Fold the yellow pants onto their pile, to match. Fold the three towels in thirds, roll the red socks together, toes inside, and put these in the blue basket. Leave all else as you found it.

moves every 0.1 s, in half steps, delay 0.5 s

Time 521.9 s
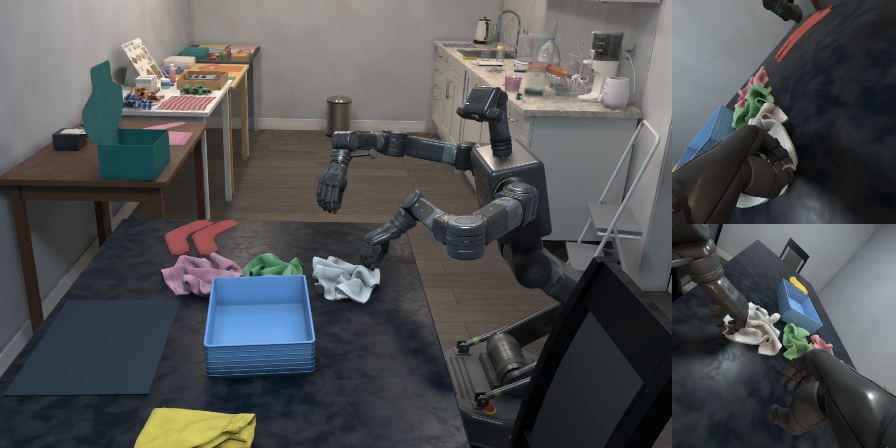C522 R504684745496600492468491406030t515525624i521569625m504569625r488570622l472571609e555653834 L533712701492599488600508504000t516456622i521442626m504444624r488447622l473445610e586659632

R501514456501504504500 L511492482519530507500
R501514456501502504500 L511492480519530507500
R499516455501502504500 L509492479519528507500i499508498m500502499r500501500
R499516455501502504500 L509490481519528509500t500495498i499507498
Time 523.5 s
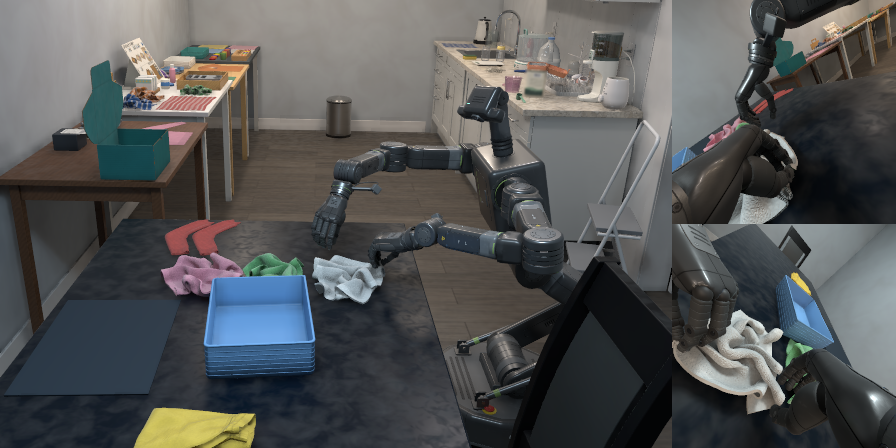C522 R501696704488599496465491407030t515525624i521569625m504569625r488570622l472571609e553655797 L538704690481593532584532457000t517457623i521441626m504445625r488449622l473447610e628660616

hold
hold
L513498494497502491500
L527498486497502483500
L533498483495502479500
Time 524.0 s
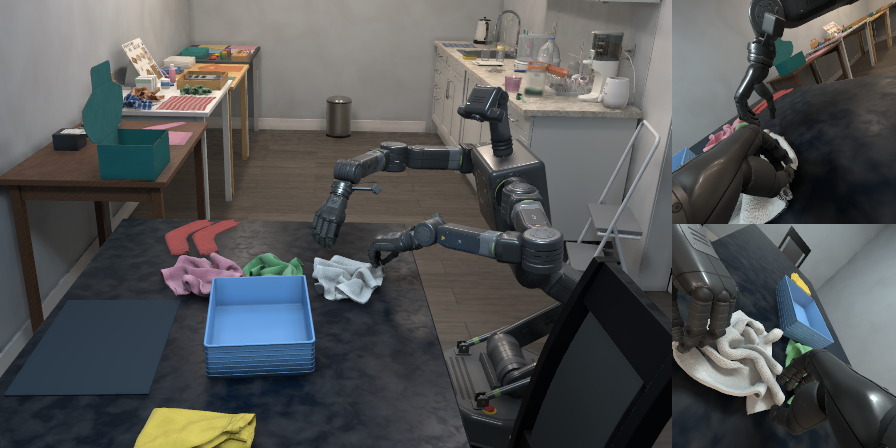C522 R501696704488599495465491407030t515525624i521570625m504569625r488570622l472571609e553655797 L538704691482593532584532456000t517457623i521441626m504445625r488449622l473447610e628660616

L535498483495504479500
L535498483493504479500
L533498483495504479500
L522498491496502485500
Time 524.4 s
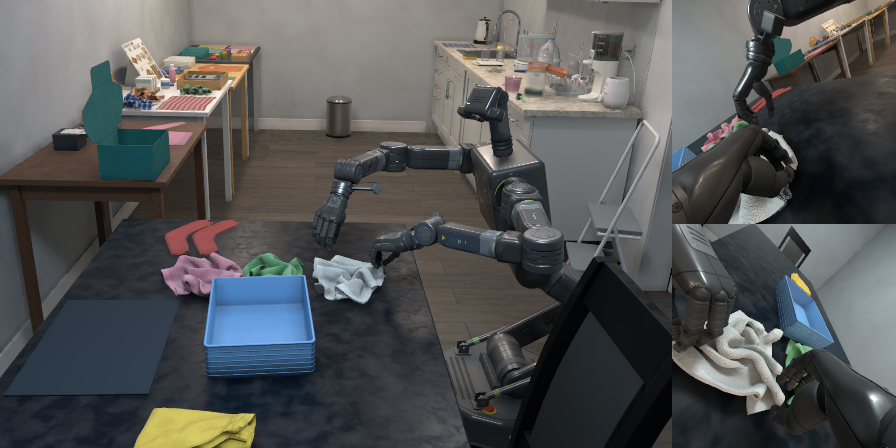C522 R501696704488599495465491407030t515525624i521570625m504569625r488570622l472571609e553655797 L540704690485594531585528456000t517457623i521441626m504445625r488449622l473447610e628660616

hold
hold
L502498502
hold
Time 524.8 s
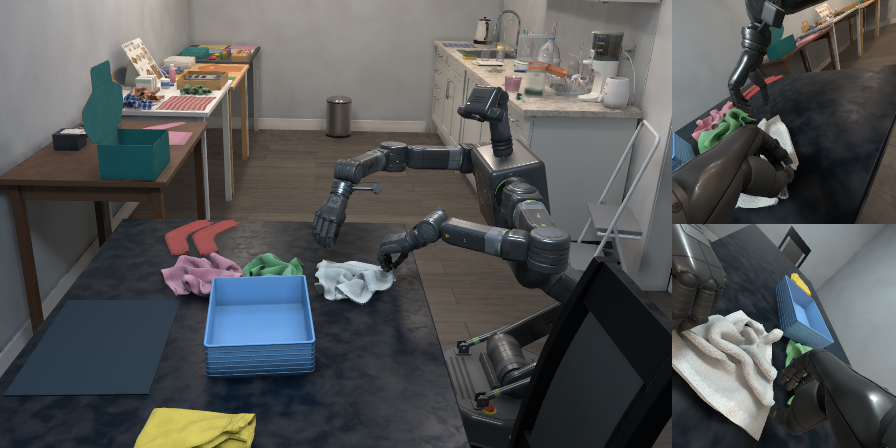C522 R501696704487599495465491407030t515525624i521570625m504569625r488570622l472571609e553655797 L547704686500596528587514453000t517457623i521441626m504445625r488449622l473447610e632659616

R504498503
R507512517500492502500
R514532537500480502500e494522538
R518546550502472502500
R520546552502470502500
R515542535500480500500
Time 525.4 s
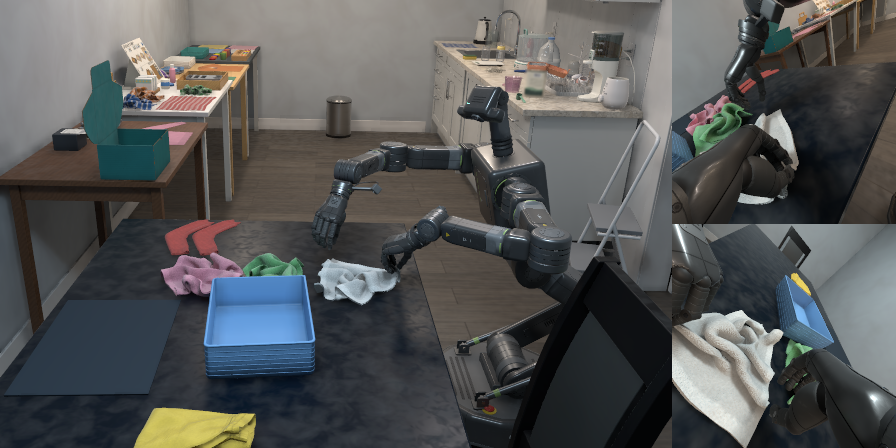C522 R501696704488599495465491407030t515525624i521570625m504569625r488570622l472571609e553655797 L549705685505596527588509453000t516457623i521442626m504445625r488449622l473447610e632659616

R508536515
R504532503500498500500
R502530500
R502520500
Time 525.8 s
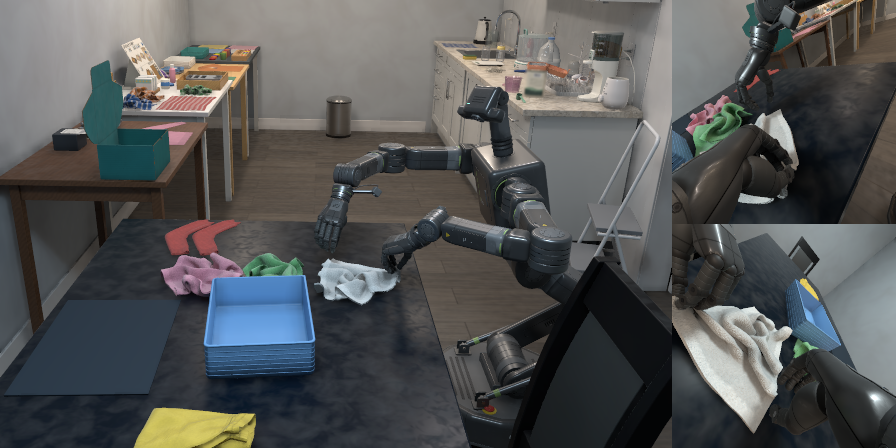C522 R503701710487599494475491403030t515525624i521570625m504569625r488570622l472571609e552659804 L549705685505596527588509453000t516457623i521442626m504445625r488449622l473447610e632659616

hold
hold
hold
R502498502
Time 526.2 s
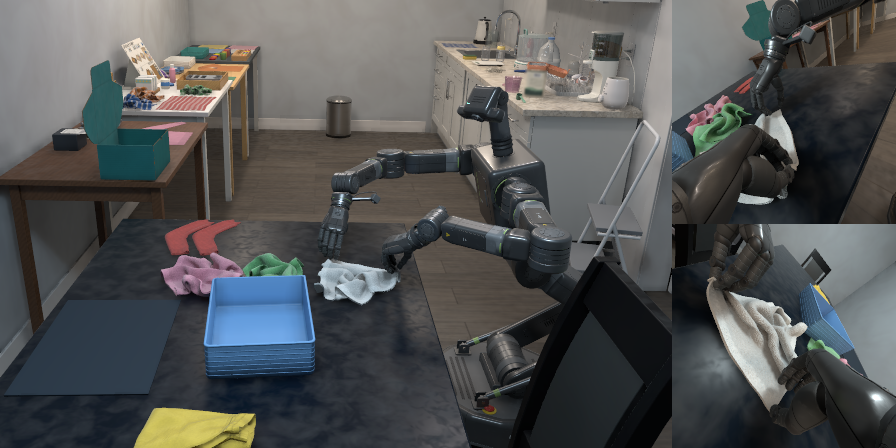C522 R505710714487599493484491402030t515525624i521570625m504569625r488570622l472571609e552665808 L549705685504596527588509453000t516457623i521442626m504445625r488449622l473447610e632659616

R502500502
R502502502
R500504502
R500504502t500502500i500499500r500496500l500496500
R502504500t501508498i500496499m500498499r500494500l500494500
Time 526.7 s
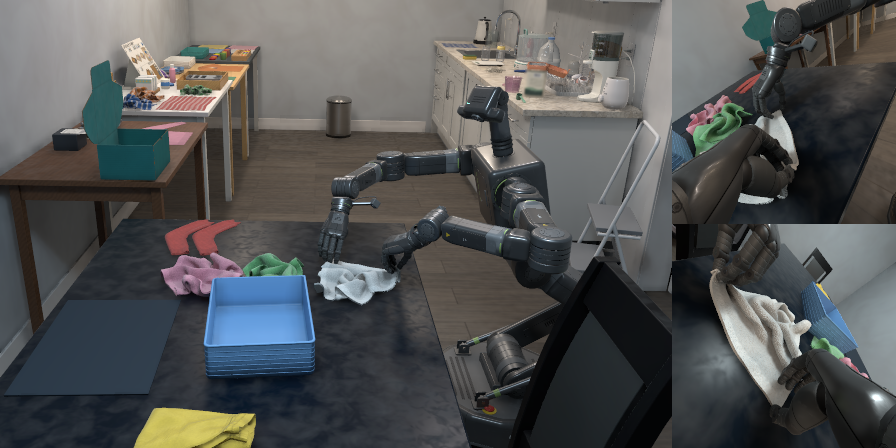C522 R505713714487599494484492402030t515525624i521570625m504569625r488570622l472571609e552667808 L549705685504596527588509453000t516457623i521442626m504445625r488449622l473447610e632659616

Rt501514497i500493498m500496499
Rt501515496i500492498m500496499
R502502502r500498500
R502502502t500503500i500497500m500498500r500498500l500498500
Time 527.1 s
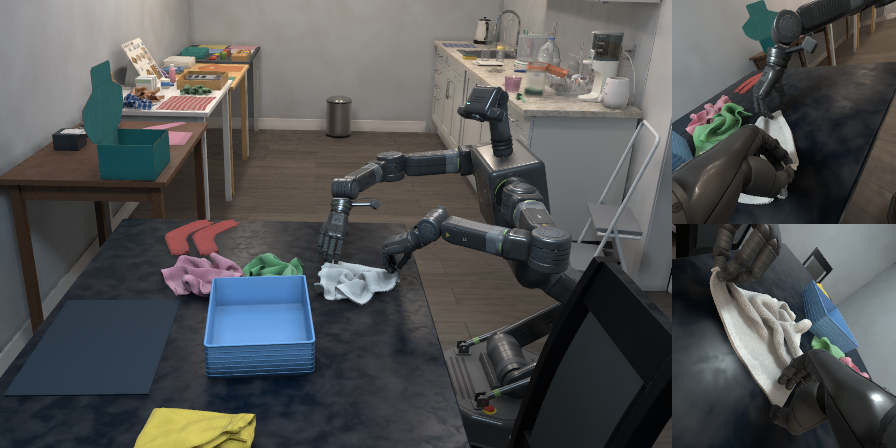C522 R504713714487599493484491402030t515525624i521569625m504569625r488570622l472571609e552667808 L549705685504596527588509453000t516457623i521442626m504445625r488449622l473447610e632659616

Rt500497501i500500501r500498500
Rt500495502i500501501r500498500l500498500
R501504504t500495502r500498500l500498500
Rt500496502r500498500
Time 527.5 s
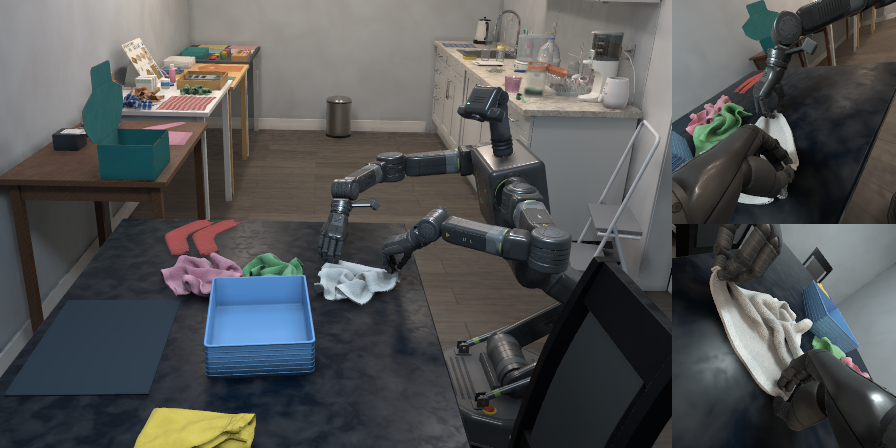C522 R504714713487599493484491402011t516538621i521563624m504565624r488564622l472566609e552667808 L549705685505596527588509453000t516457623i521442626m504445625r488449622l473447610e632659616

Rt500496501i500502501m500500501l500498500
Rr500499500
hold
Rt499495501r500502500l500502500
R500504502
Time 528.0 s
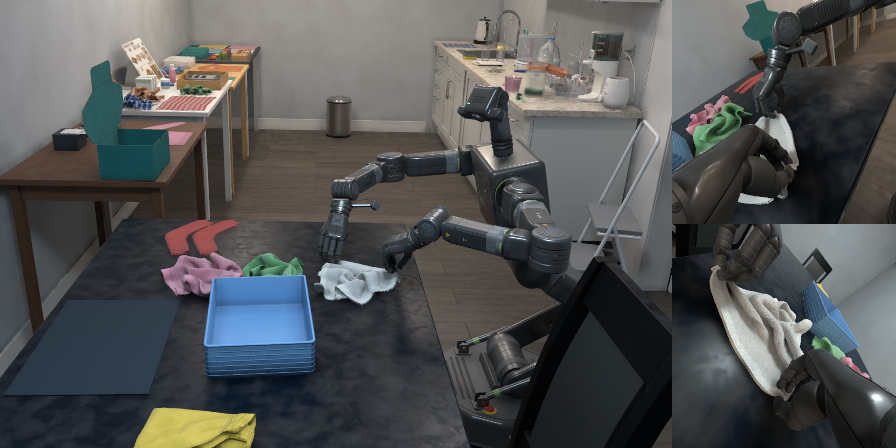C522 R504714713487599493484491402012t516536623i521562624m504564624r488561622l472563609e552668808 L549705685504596527588509453000t516457623i521442626m504445625r488449622l473447610e632659616

Rt500501500i500499500m500499499r500499500l500499500
Rt500506499i500497499m500498499
R501504504t501509498i500496499m500497499
Rt501512496i500494498m500496499
Rt501513495i500492498m500496499r500499500
Rm500496499l501499500
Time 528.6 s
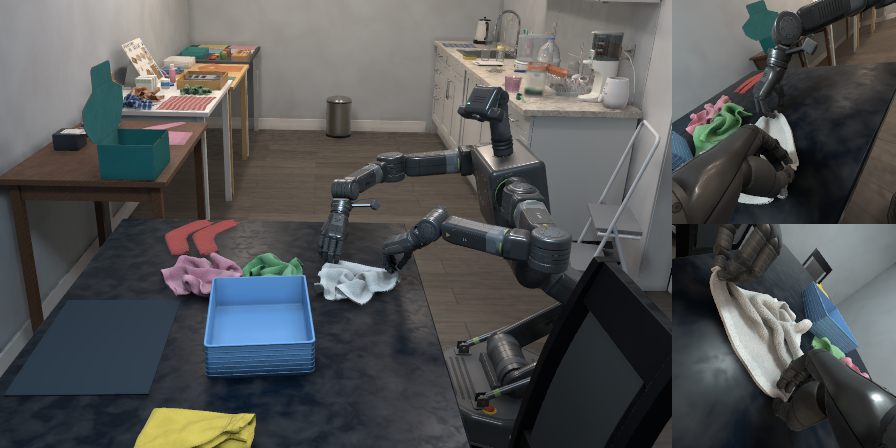C522 R504714713487599493484491402014t516534623i521562625m504564625r488561622l472563609e552668808 L549705685504596527588509453000t516457623i521442626m504445625r488449622l473447610e632659616

Rr500499500
Rt501510497i499492498r500499500l500498500
R502504502t501510496m501497499r500498500
Rt501511496
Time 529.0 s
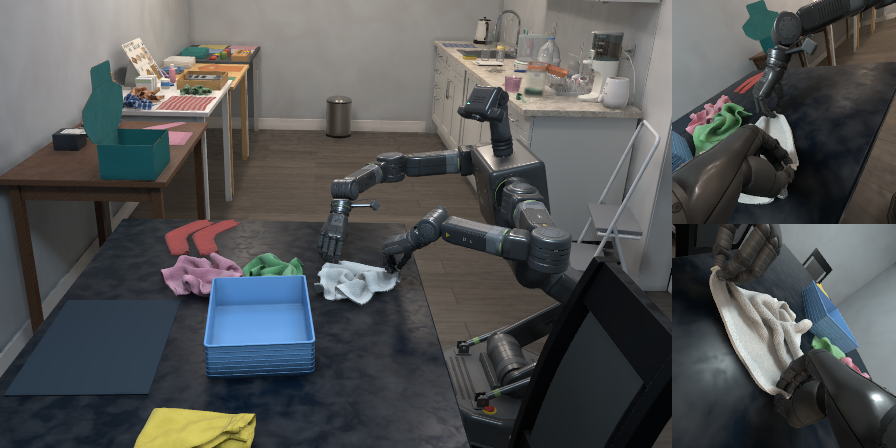C522 R504714713487599493484491402004t516541621i521560624m504561624r488559622l472561609e552668808 L549705685505596527588509453000t516457623i521442626m504445625r488449622l473447610e632659616

Ri500491497m500496499r500498500l500499500
hold
R501506504l500499500
Rt501512495i500490497r500499500
R501504504l500499500
hold
Ri499490497m501496499
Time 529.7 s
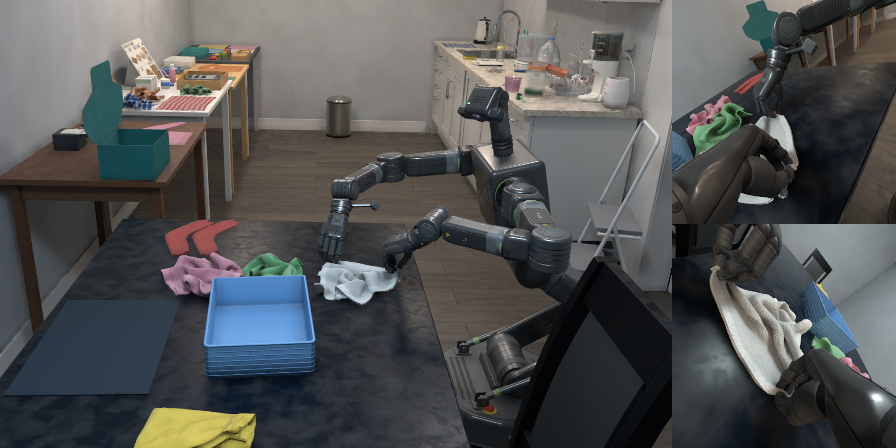C522 R504714713487599493484491402001t516543621i521559624m504558624r488556622l472558609e552668808 L549705685504596527588509453000t516457623i521442626m504445625r488449622l473447610e632659616

hold
Rl500499500
Rt501513495i499490497r500499500
R501504504 L500496502
R501482504500504500500 L498484500497500504500
R501456504500508500500i500489496r500499500 L492468497495502507500
R501430504498512502500t501512495i500490497m500496499l501499500 L490458496492502509500
R506422503498512502500t501506498i500493498m500498500 L492456497492502509500
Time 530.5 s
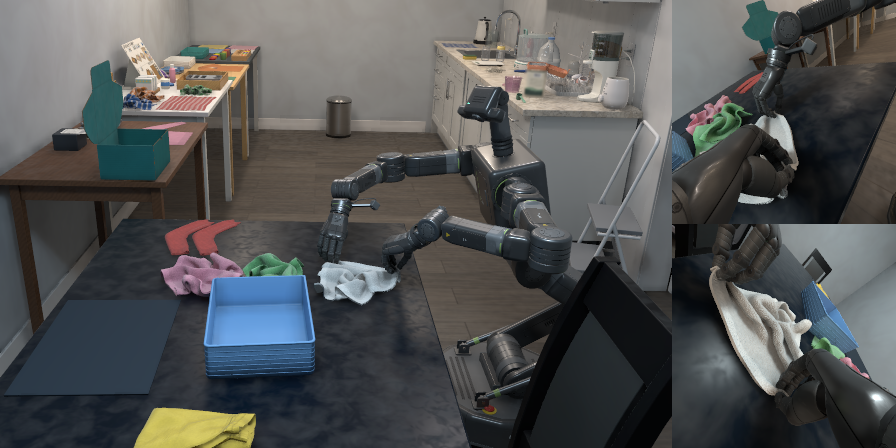C522 R504714713487599493484491402000t516543622i521558625m504557624r488555622l472557609e552668808 L549705685504596527588509453000t516457623i521442626m504445625r488449622l473447610e632659616

R505424505496514501500t500503500i499495499 L492456497492502509500
R503426505496514501500t500504499r500499500l500499500e499454506 L490454496494504509500
R502424512493516503500e503452521 L486446502494506513500
R502424525493518507500i500494498m500497499l500499500 L479434507495508519500
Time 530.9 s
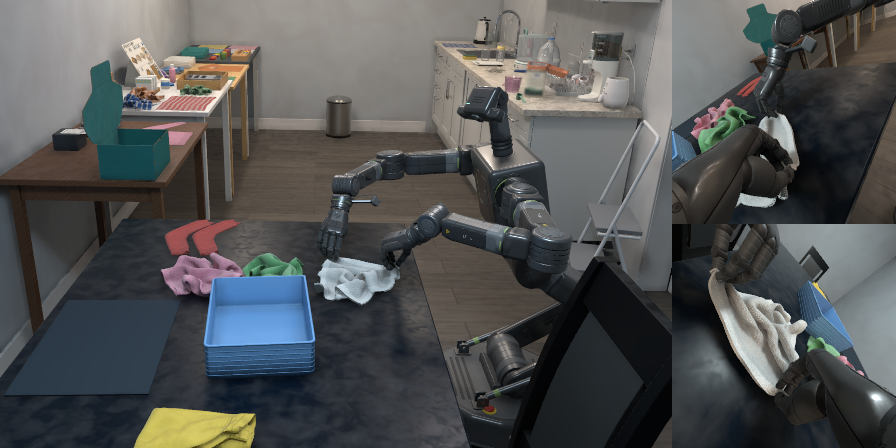C522 R504709714487599493481491402000t516543622i521558625m504557624r488554622l472556609e552666808 L548701684502597525587511452000t516457623i521442626m504445625r488449622l473447610e632659616

R502424535490520511500r500499500 L476426512496510522500
R502424537488520512500 L476422512496510524500
R502424535488520512500 L476424512496510524500
R502424535490520511500 L476426510496508524500
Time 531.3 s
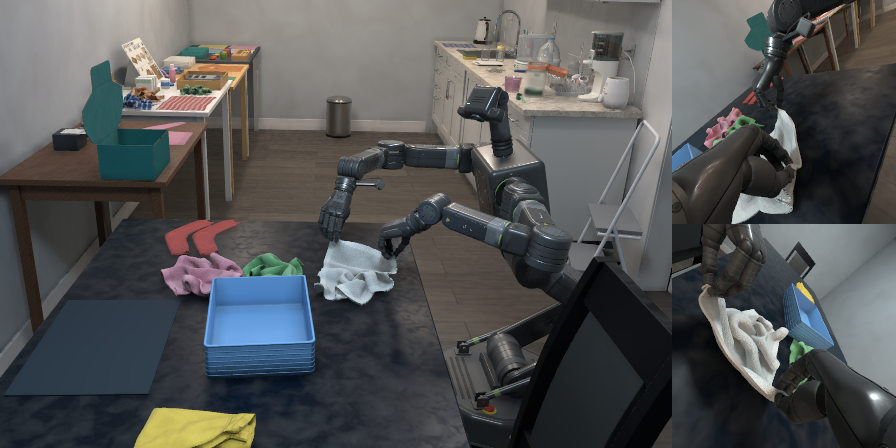C522 R504694714485599492472488405001t515542623i521558626m504557625r488553622l473555609e552657811 L545692683496598521585514450000t517457623i521442626m504445625r488449622l473447610e631658616

R502422535490520511500e515458535 L476426512498510524500
R502424535490520511500e517458535 L476424512496510524500
R499428542490518513500 L470426521496510522500e461480506
R494432550490516513500 L462432532495508519500e450474510
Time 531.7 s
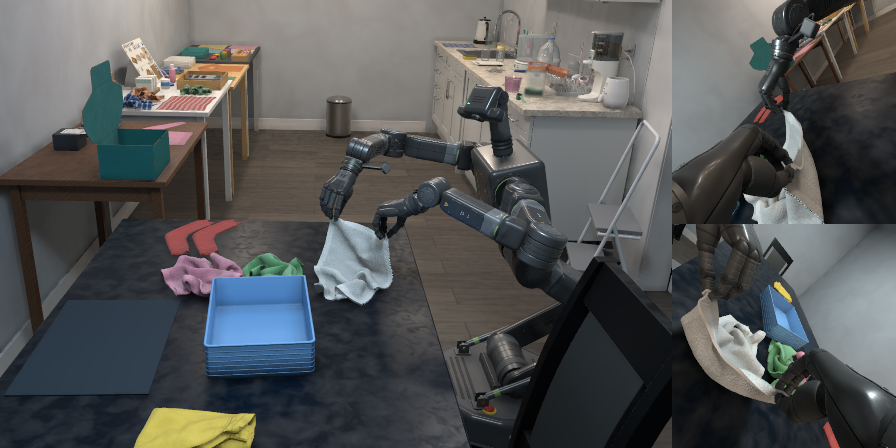C522 R504679720477596487460479411001t515542623i521558626m504557625r488552622l473554609e553649819 L540678685482597518579525444000t517457623i521441626m504445625r488449622l473447610e627657616

R489432557492516515500 L457434540495506519500
R491436557492516515500 L459436542495506519500
R491434557492516515500 L459434540495506521500
R491432557492516513500 L459434540495508521500
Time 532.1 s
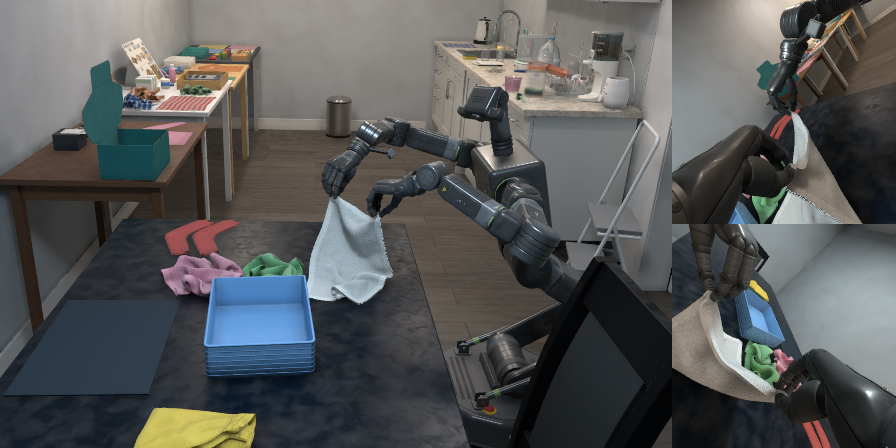C522 R504664727467593485450469419001t515542623i521558625m504557625r488552622l473554609e556640827 L534663687468593518570536438000t517457623i521441626m504445625r488449622l473447610e622655617

R491434557492516513500 L459434540495506521500
R491436557492516515500 L459436540495506519500e447470528
R489436557492516515500 L459434540495506519500e449468530
R489434557492516515500 L457434540493506519500e454468533
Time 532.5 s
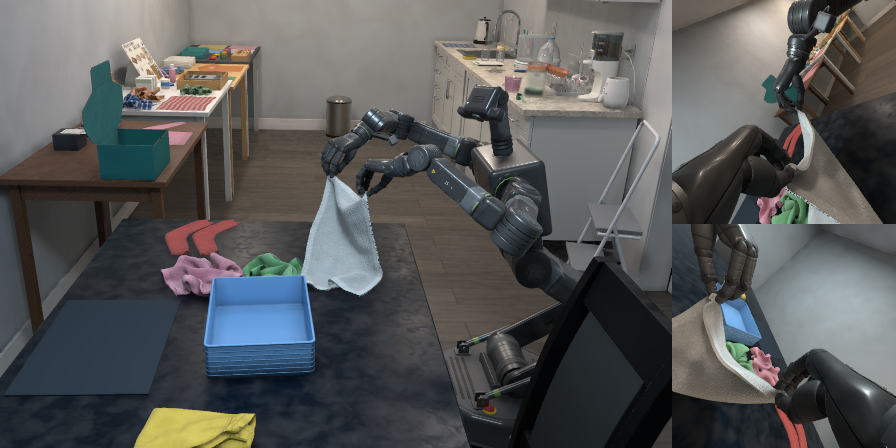C522 R501651738456588483445459427000t515542623i521558625m504557625r488552622l473554609e559636836 L525650694457589517561542433000t517457623i521441626m504445625r488449622l473447610e612650620

R482440558492514513500e520486526 L452442545495506519500
R472448560494512511500 L445450552495504515500i500508497
R466452561494510511500 L442452555498502514500
R466456561496508512500 L442454555498500514500t500493498
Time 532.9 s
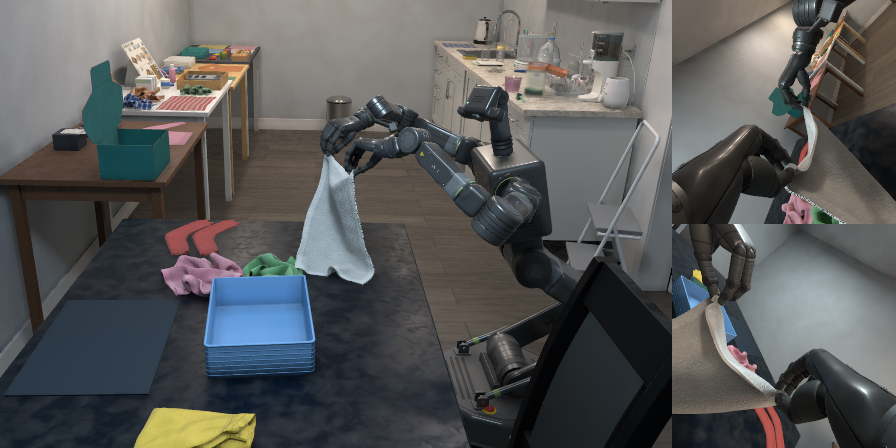C522 R498638749446583483442449436000t514542623i521558625m504557625r488552622l473554609e563633843 L515637701446583515552547429000t517457623i521441626m504445625r488449622l473447610e601645625

R466454561496508513500 L442454555497500516500t500491497i499509497m500502499
R468452560496510513500 L442454555497500516500t501489496i499510497
R466454559494510513500 L442454555498500514500t501487494i499511496m501503499r500501500
R466454559494510511500t502505499 L442454555498500514500t501485493i499512495
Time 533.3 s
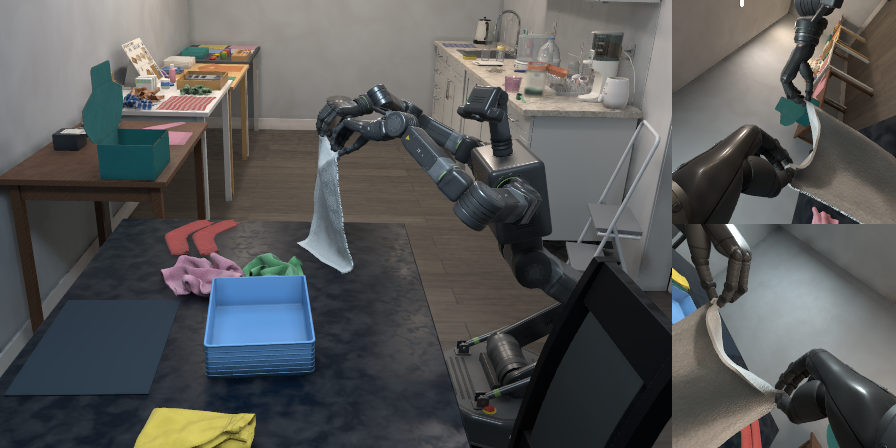C522 R493626760438577485441442444000t514542623i521557625m504557625r488552622l473554609e567630849 L504626710438577515544550425000t516457623i521442626m504445624r488449622l473447610e591638632

R466456559496508512500e509498508 L443454554496500513500t502483492i499514495m500503499e461470569
R468454558496508512500e505494505 L445456552496500513500t502483493m500502499
R479468539496506510500l500499500e504494503 L464466537498500510500
R491484517i499494498 L485484516
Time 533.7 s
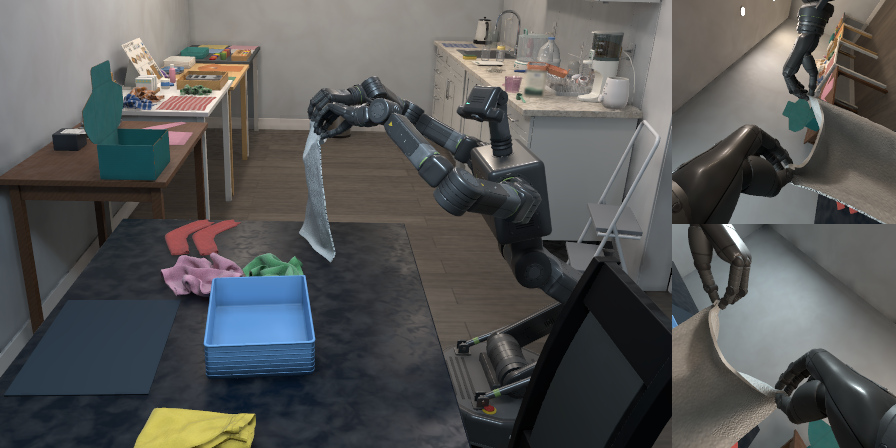C522 R486617772431571487443435450000t514542623i521557625m504557625r488552622l473554609e570631853 L492617721431571514539552424000t516457623i521442626m504447624r488449622l473447610e580633643

R500496500t502505498 Lt502485494i499513495
Lt501491497i499510497m500499501l500501500
Lt501495498i500508497m500498501
Lr500501500
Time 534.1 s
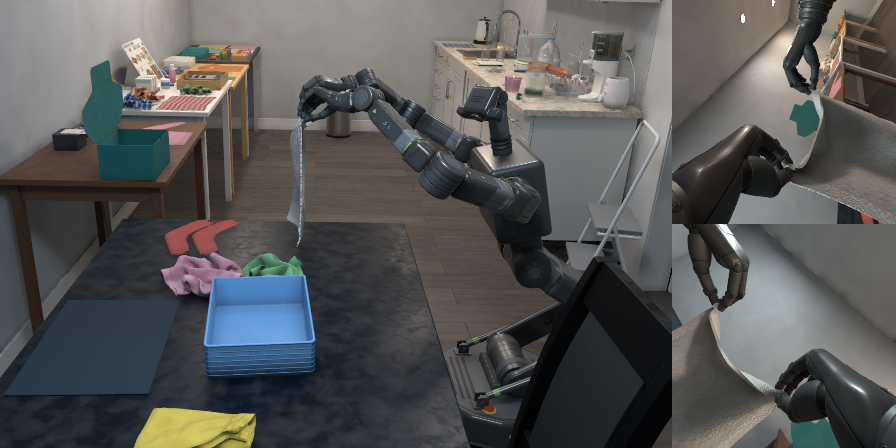C522 R478608784425565488445429456000t514542623i521557625m504557625r488552622l473554609e571631855 L480608732425565512534553423000t515456623i521442626m504449623r488450622l473447610e571627657

Li500509497
R502500498
L504498499
hold
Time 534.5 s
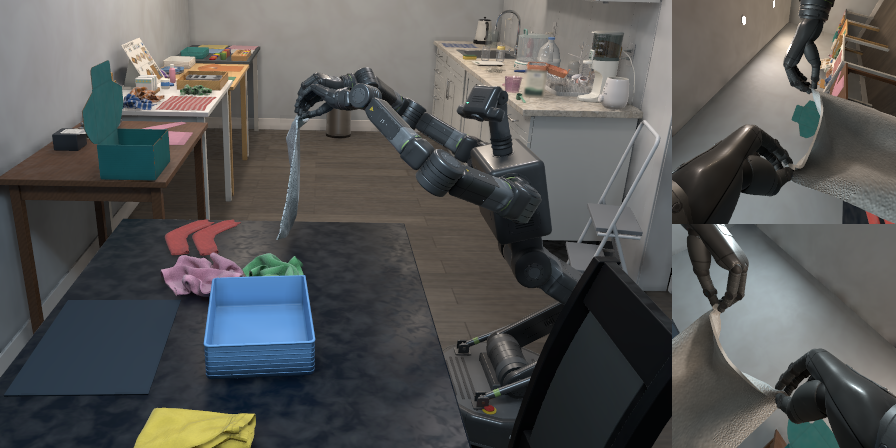C522 R477607785424564488446428456000t514542623i521557625m504557625r488552622l473553609e572630855 L478607733424564512534554423000t515455623i521441626m504449623r488450622l473448610e570626660

hold
hold
hold
hold
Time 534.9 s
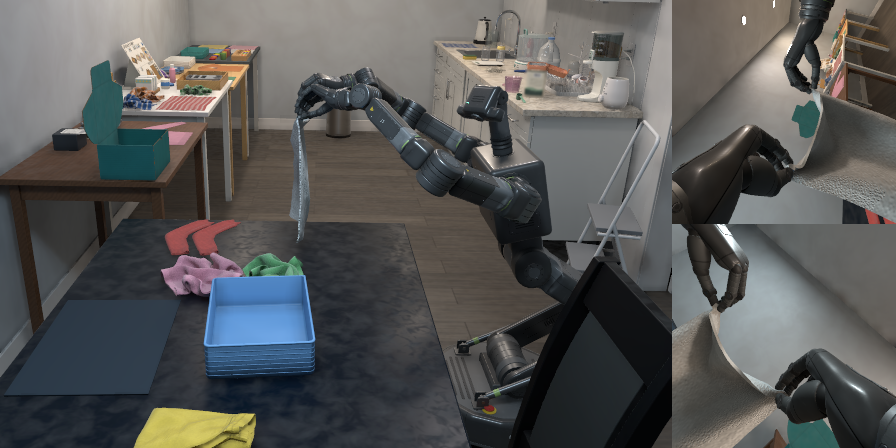C522 R477608785424564488446428456000t514542623i521557625m504557625r488552622l473553609e572630855 L479607733424564512534554423000t516456623i522442626m504448624r488450622l473448610e570626660

hold
hold
hold
hold
